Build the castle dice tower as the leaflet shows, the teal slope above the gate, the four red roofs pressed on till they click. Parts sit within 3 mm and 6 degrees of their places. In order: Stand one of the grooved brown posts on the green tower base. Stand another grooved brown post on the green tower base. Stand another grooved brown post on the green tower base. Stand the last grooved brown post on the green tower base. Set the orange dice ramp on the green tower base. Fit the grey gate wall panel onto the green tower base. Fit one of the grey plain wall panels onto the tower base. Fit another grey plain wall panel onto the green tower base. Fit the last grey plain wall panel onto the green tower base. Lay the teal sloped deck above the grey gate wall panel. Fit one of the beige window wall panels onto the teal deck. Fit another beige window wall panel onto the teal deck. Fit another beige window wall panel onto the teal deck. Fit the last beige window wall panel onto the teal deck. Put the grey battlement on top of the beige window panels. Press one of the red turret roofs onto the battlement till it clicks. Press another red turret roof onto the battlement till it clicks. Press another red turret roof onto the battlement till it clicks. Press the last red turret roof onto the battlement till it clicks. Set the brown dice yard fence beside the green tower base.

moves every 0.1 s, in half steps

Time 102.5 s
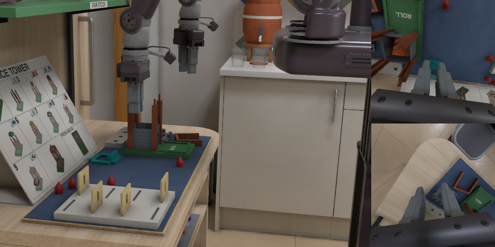C514 R499564676499600501564501423032e539451662 L466581591501600500478500402015e505465578

L448562459498508501500
L434568490499506503540
L427570515499504503540
L431564529499502503540
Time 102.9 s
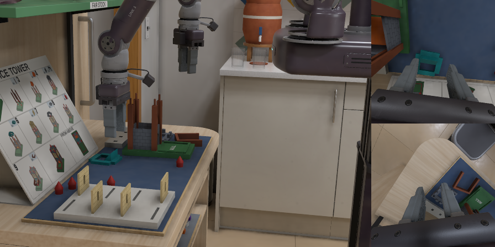C514 R498564676499600501564501423032e539451662 L452595589501600499475500403055e497482576

L451552526501500502536
L472538516501500502500
L491522508
hold
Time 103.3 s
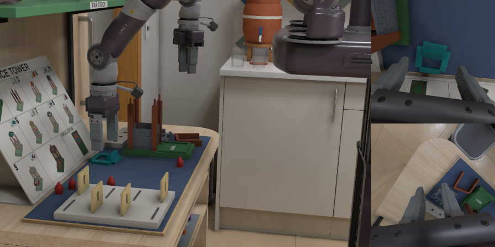C514 R498564676499600501564501423032e539451662 L447602592501600500475500403090e494495577

hold
hold
hold
hold
Re500502500 L502510499e492508502
